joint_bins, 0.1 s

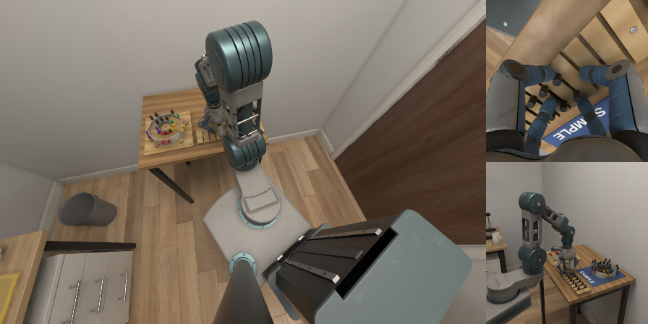R joints 16 -9 -3 141 3 43 15, 456 -84 28, -1 -3 -100, 92 -39 0, 53, tips 0 -36 158, 36 0 158, 0 37 158, -36 0 157. Torso joints 511. Base. Camera -9 125 651, 37 -27 -89, -59 -81 0

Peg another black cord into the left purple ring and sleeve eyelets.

128 128 128 128 128 128 128 72 128 130 128 126 128 128 128 126 128 130 128 128 128 128 128 128
